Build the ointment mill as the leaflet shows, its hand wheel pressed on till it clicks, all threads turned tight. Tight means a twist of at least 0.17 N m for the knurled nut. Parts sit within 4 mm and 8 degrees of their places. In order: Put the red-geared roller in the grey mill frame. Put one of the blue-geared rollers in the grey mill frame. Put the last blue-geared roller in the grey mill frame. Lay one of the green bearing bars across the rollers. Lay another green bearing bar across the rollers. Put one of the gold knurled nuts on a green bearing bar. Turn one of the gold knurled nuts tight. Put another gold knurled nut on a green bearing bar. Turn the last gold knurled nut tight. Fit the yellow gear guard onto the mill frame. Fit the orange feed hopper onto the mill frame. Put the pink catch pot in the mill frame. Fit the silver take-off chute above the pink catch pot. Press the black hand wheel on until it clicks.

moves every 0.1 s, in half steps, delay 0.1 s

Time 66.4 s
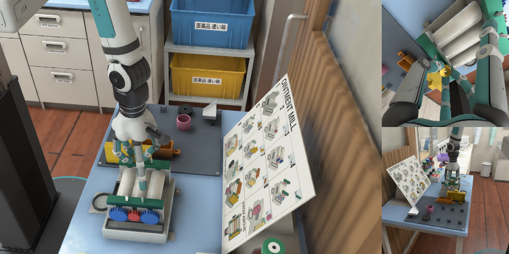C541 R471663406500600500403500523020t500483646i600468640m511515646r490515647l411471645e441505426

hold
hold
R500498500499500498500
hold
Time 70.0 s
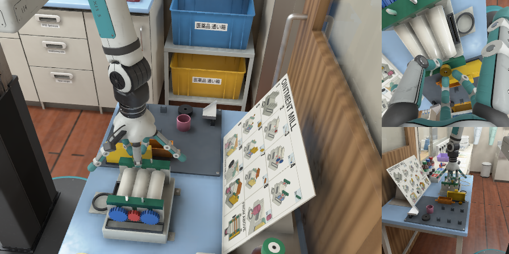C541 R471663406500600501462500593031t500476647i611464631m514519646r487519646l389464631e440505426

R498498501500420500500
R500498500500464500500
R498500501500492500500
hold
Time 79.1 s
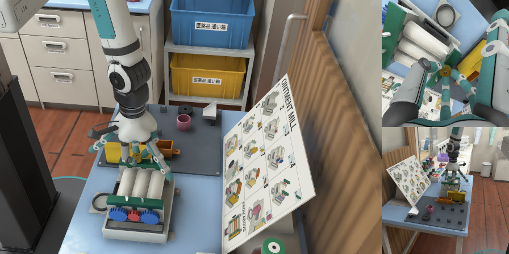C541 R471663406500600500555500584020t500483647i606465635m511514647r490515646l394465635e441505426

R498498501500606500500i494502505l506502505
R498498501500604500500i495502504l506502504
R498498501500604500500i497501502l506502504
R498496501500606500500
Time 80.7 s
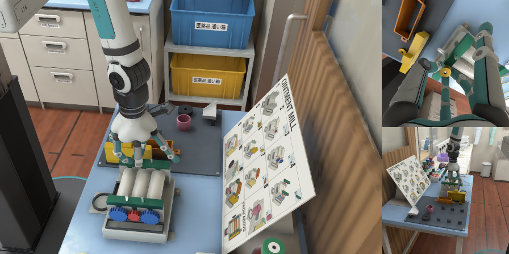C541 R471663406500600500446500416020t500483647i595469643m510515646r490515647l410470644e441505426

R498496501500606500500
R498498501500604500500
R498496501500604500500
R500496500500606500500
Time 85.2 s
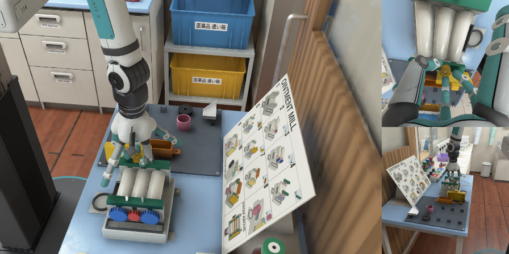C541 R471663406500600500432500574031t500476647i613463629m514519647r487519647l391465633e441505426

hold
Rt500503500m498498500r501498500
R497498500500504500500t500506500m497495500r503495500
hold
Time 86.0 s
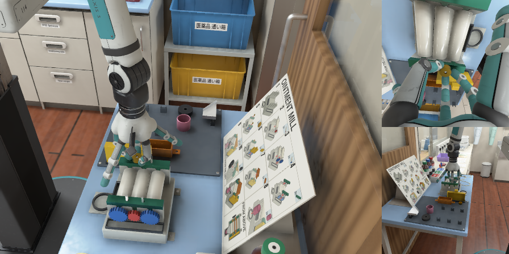C541 R471663406500600500441500581021t500481648i613463629m511514648r489515648l391465633e441505426

R498498501500602500500t500513493i494502505m494493494r505492494l502500501
R497498500500606500500i494502505m493492494l505501504
R497498500500606500500i494502505r505492495l506502505
R498496501500606500500i494502505l504501503
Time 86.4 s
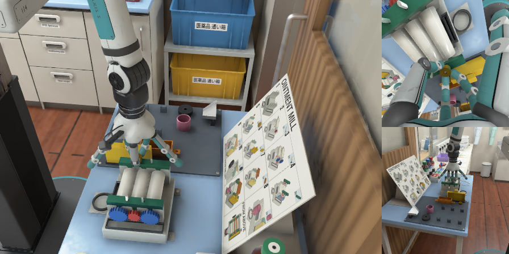C541 R471663406500600500503500600020t500482647i608465633m511514646r490515646l395466636e441505426

R498496501500606500500i494502505m494492495r505491495
R498496501500606500500i494502504l502501501
R498496501500606500500i494502504
R498496501500606500500i494502504l503501502
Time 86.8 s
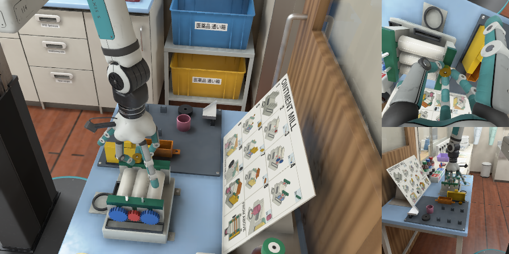C541 R471663406500600500579500561020t500482646i601467639m511514646r490515646l400467640e441505426

R498496501500606500500i493502504l505501503
R498496501500606500500i493502504l505502503
R498496501500606500500
R497496500500606500500i496501502l502501501
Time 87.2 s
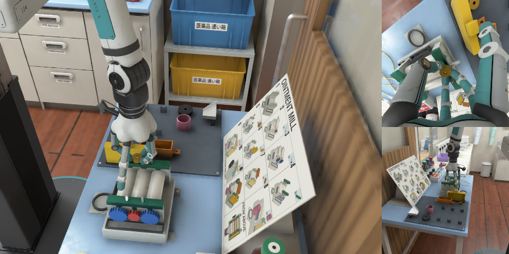C541 R471663406500600500599500487020t500482646i593470643m510514646r489515646l405469642e441505426

R497496500502606499500i497501501l502501501
R498496501502606499500
R498496501500606500500l503501501
R498496501500606500500
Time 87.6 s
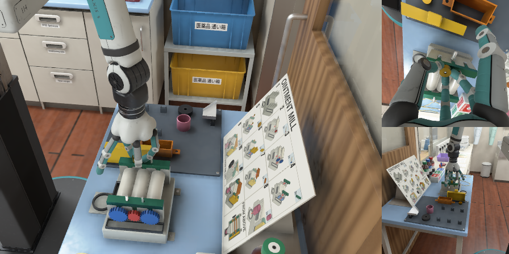C541 R471663406500600500561500421020t500482646i589471645m511514646r490515646l407470643e441505426

R498496501500606500500
R498496501500606500500l502501501
R498496501500604500500
R498496501500604500500
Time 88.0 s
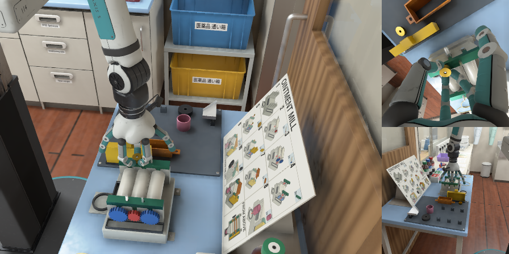C541 R471663406500600500488500401020t500482646i589471645m510514646r490515646l409471644e441505426

R498496501500606500500
R498496501500606500500
R498496501500606500500
R498496501500606500500
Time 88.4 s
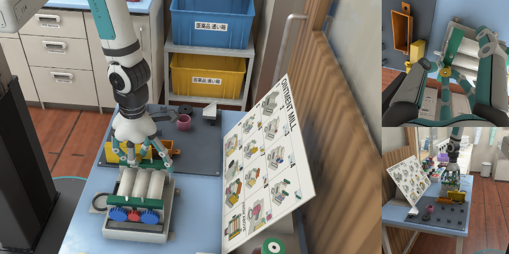C541 R471664406500600500422500438020t500482646i589471645m511514646r490515646l410471645e441505426

R498496501500606500500
R498496501500606500500
R498496501500604500500
R498496501500570500500
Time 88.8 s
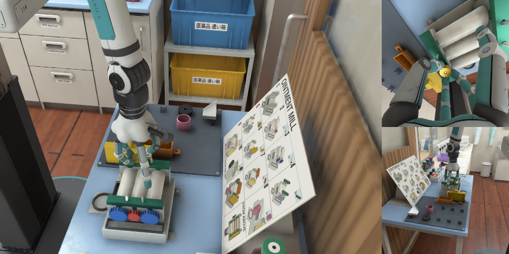C541 R471664406500600500401500512020t500482646i589471645m511514647r490515646l410471645e441506426

R498496501500528500500
hold
hold
R498496501499500498500
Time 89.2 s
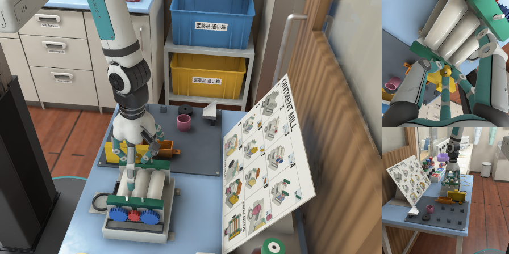C541 R471664406500600501406500533020t500482646i589471645m511514647r490515646l410471645e441506426

Rt500509495m495493496r504492496
R498496501500498500500t500504498m498497498r501497498
R498498501500494500500t500499500m500501500r500501500
R498498501500462500500
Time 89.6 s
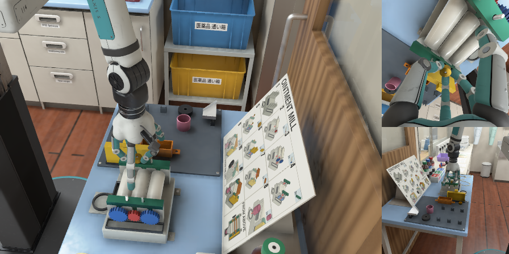C541 R471664406500600500405500532021t500482647i589471645m511515647r489515646l410471645e441505426

R498498501500422500500t500499500m500501500r500501500
R497498500500400500500t500499500m501500500r499501500
R497498500500394500500t500498500m502501500r498502500
R497498500500394500500t500496499m503502499r498503499
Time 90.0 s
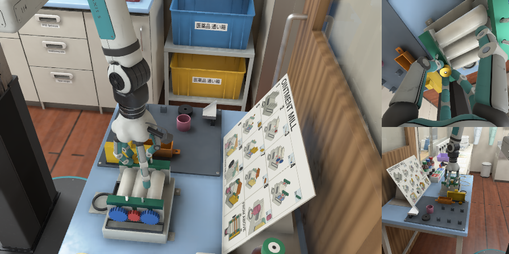C541 R471663406500600500403500476024t500480647i589471645m512516647r489517647l410471645e441505426

R498498501500394500500t500497500i502500499r498502500l498499499
R498498501500394500500t500498500i511496494l488496493
R498498501500394500500i513496492l487495492
R498500501502394499500i513496492l487495492
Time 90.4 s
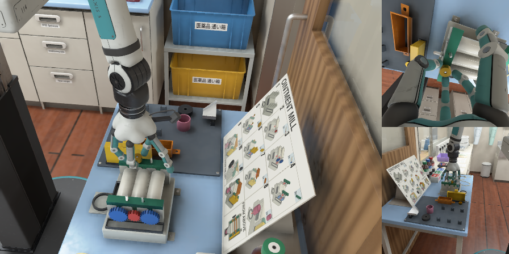C541 R471663406500600500449500414030t500477647i595469642m514518646r487519646l405470642e441505426

R497500500502394499500i512496491l488496491
R497498500499394498500i509497493l490497492
R498498501499394498500i507498494l492498493
R498498501500394500500i505499496l495498496
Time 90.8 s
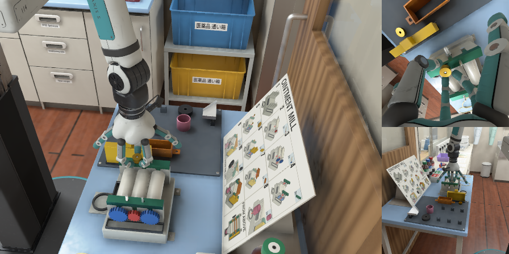C541 R471664406500600500515500401030t500477647i607465634m514518646r486519647l392465634e441505426

R497498500500394500500
R497498500500394500500i502499499
R498498501500394500500i501499499m501500501
R501500502500394500500
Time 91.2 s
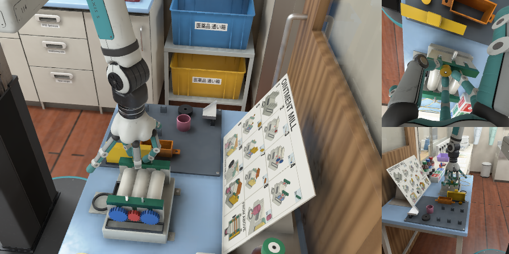C541 R471663406500600500586500449030t500477647i613464629m513518646r486519647l387463629e441505426

R498498501500394500500
R497498500499394498500i503499497
R497498500499394498500i504499496
R498498501500394500500i504499496
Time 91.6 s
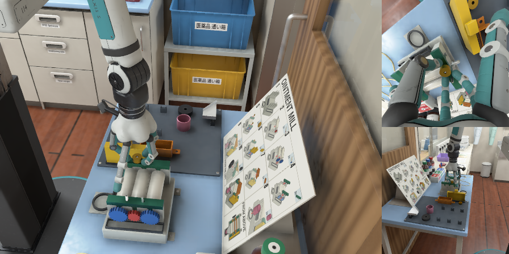C541 R471663406500600500599500515031t500477647i609464632m514519647r486519647l387463629e441505426

R498498501498394501500i503499497
R498500501500394500500
R498500501500394500500r500502501
R497498500499396498500r500501500
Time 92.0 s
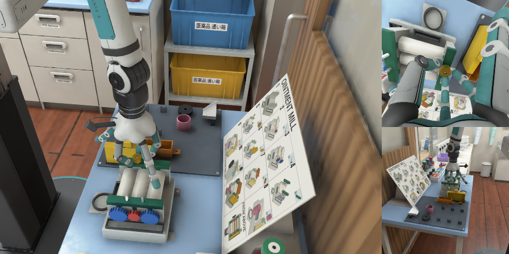C541 R471664406500600501551500586030t500477647i611464631m514519647r486518646l387463629e441506426

R498498501499394498500
R498498501500394500500
R498498501500394500500
R497498500500394500500
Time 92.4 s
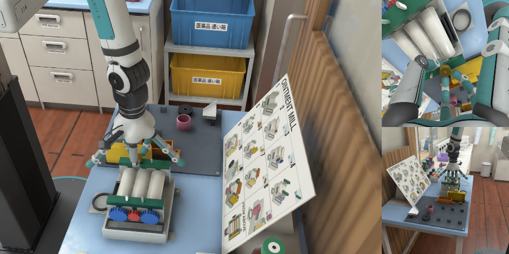C541 R471664406500600500485500599031t500477647i611464631m514519647r487519646l387463629e441505426

R497498500500414500500
R498498501500456500500
R498498501
hold
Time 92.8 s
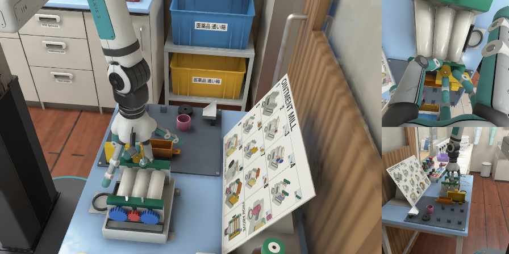C541 R471663406500600500432500574031t500477647i611464631m514519647r486519646l387463629e441505426

R497498500499500498500
hold
R498498501500500500500
hold
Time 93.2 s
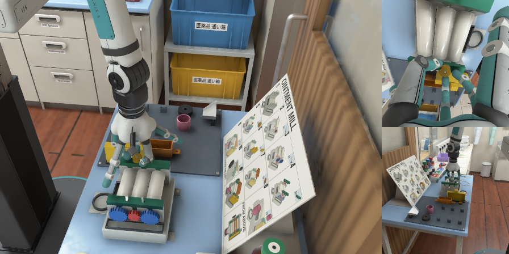C541 R471663406500600500432500573031t500477647i611464631m514519647r486519646l387463629e441505426

hold
R497500500500502500500t500504500i501500499m498497500r501498500
R497500500500504500500t500505500m497496500r503496500
R498498501500506500500t500505500m496496500
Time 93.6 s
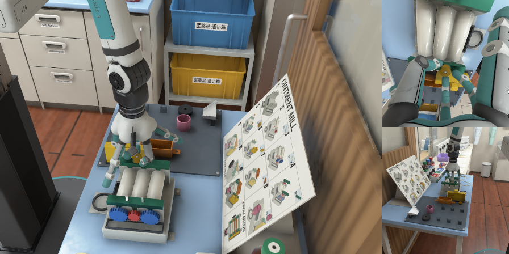C541 R471664406500600500433500574028t500478647i611464631m513518647r487518646l387463629e441506426

R498498501500512500500t500505500m496495500r503496500
R498498501500546500500t500501500m496495500r503496500
R497498500500582500500t500503499m498498499r501499500
R498498501500602500500t500507496i501500499m496496496r502496497l501501501
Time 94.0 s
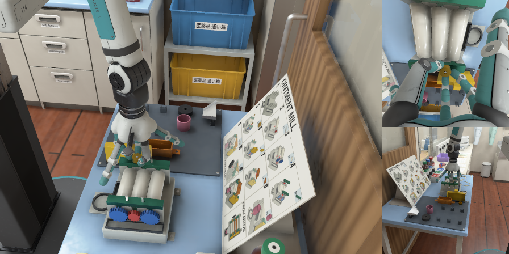C541 R471663406500600500453500588021t500481648i610464632m511514648r489515647l387463629e441505426

R500500500500606500500t500511494i498501502m494493494r504493495l504502504
R498500501500606500500t500513493i495502504m493492494r505491494l507502506
R497498500500606500500t500512494i494502505
R497498500500606500500i494502505l506502505
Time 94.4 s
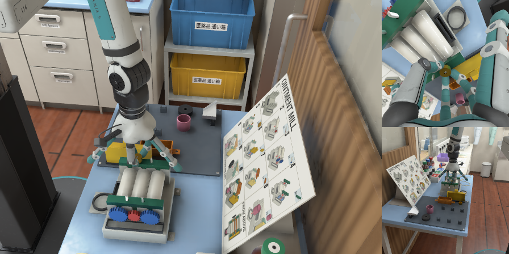C541 R471664406500600500528500596020t500482647i607466635m510514647r490515646l392465633e441506426

R498498501500606500500t500511494i494502505l506502505
R498496501500606500500i496501503l506502505
R498496501500606500500
R498498501500606500500
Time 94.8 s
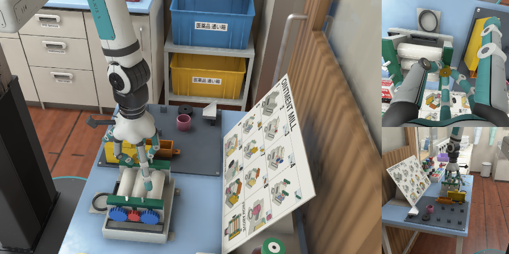C541 R471664406500600500583500556020t500482647i601467639m510514647r489515646l397467638e441506426

R497498500500604500500
R497496500500604500500
R498496501500606500500
R498498501500606500500
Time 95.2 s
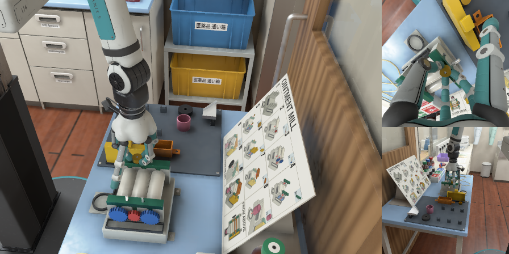C541 R471664406500600500596500473020t500483647i600467640m510515647r489515646l400467640e441506426

R497498500500606500500
R497496500500606500500
R498496501500606500500
R498496501500606500500
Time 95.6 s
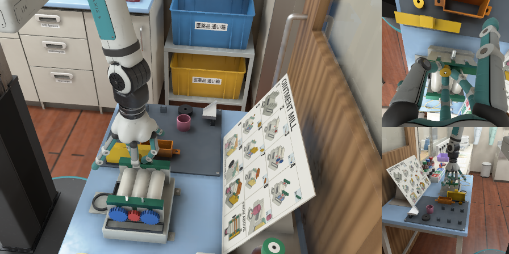C541 R471664406500600500549500413020t500482647i600467640m510514647r489515646l400467640e441506426

R497496500500606500500
R497496500500606500500
R498496501499606498500
R498496501499606498500
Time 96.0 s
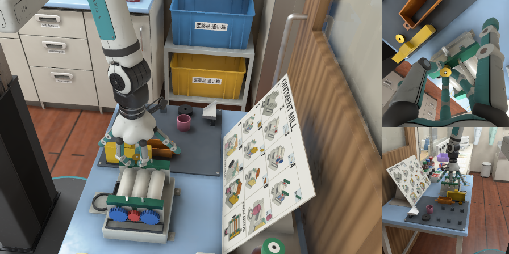C541 R471664406500600500473500404020t500482647i600467640m512513647r490515646l400467640e441506426

R496498501500606500500t500509496i499500501m491496496r502492497
R496498501500606500500t500510495m489495495r501489496
R498498501500606500500m488496495
R497498502500606500500r499488495
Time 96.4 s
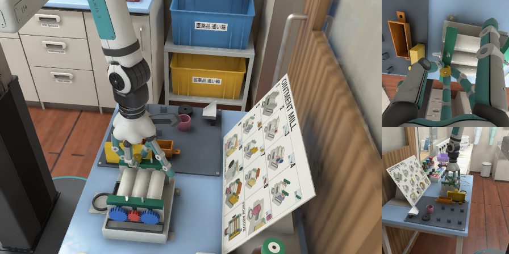C541 R471664406500600500413500451019t500483647i599468640m512512646r492517646l400467640e441505426

R497498502500606500500
R497498502500606500500
R498498504500580500500
R499498506500538500500m490497496r498486495
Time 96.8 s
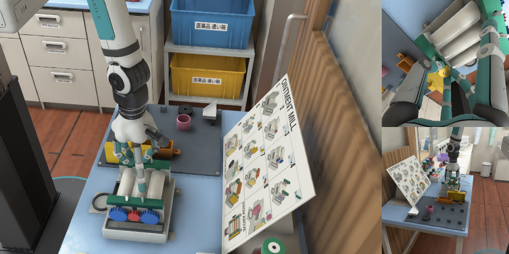C541 R471663405500600500403500525019t500483647i599468640m512512646r492517646l400467640e441505426

hold
hold
Rt501510495m492495496r502488495
R498500504500498500500t500505498m496498498r500494498
R498500504500490500500t500499500m500499500r501500500
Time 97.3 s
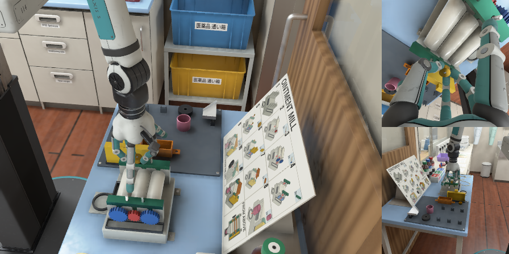C541 R471663406500600500406500533019t500482647i599468640m511513647r491516646l400467640e441505426

R498500504500456500500m501500500r500501500
R500500503500418500500m500501500r499501500
R498500501500402500500t500500499m500501500r499501500
R498500501502398499500t500499499m500501499r498502500
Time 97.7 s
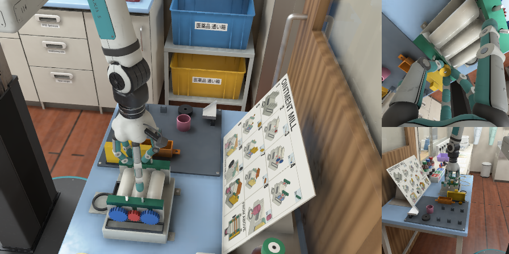C541 R471664406500600500400500493023t500481647i599468640m512515648r490517647l400467640e441506426

R498500501502398499500t500496500m502502499r497504500
R497498500500400500500t500496500m503502499r498503500
R497498500500400500500m503502499r499501500
R498498501500400500500i506498496m501502500r499499500l495498496
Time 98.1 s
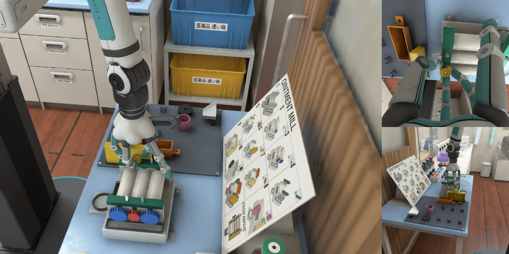C541 R471664406500600500432500427030t500477647i599468640m514517646r488520646l400467640e441506426

R500498500499398498500i507498495r499499500l494498495
R498498501499398498500l494498495
R497498500500400500500i504499497r499499500l492498494
R497498500500400500500i504499496l492498493
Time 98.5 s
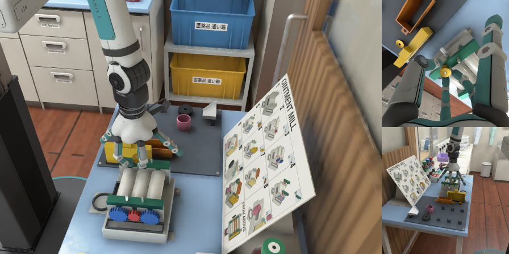C541 R471664406500600500500500400031t500476647i605466636m514518646r487519646l395466636e441506426

R500498500500400500500i504499496
R498498501500406500500
R498498501500440500500
R497500500500478500500i505498496
